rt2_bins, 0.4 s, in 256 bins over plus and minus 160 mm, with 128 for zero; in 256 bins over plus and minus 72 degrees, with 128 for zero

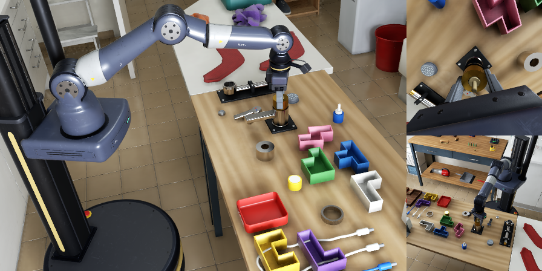R 700 177 901, 0 0 -100, -2 -100 0, 50. Camera 778 -1106 1750, -22 77 -60, 98 19 -10

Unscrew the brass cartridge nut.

0 128 128 128 128 128 129 110
